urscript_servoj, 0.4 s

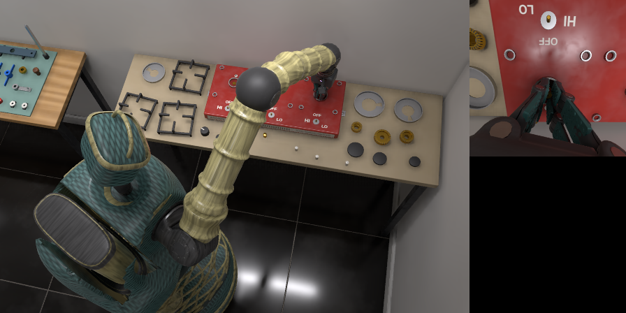R joints 139 -2 2 91 1 -48 171, 818 -186 899, 0 1 -100, -19 98 1, 8. Torso joints 508. Base. Camera -60 -636 2482, 27 31 -91, 63 -77 -8
servoj([2.4308, -0.0336, 0.0294, 1.5948, 0.0215, -0.8314, 2.9767])
rq_move(237)
set_torso([0.508])
set_base([0.000, 0.000, 0.0000])

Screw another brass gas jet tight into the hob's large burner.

servoj([2.4306, -0.0342, 0.0297, 1.5956, 0.0222, -0.8307, 2.9768])
rq_move(196)
set_base([0.000, 0.000, -0.0002])
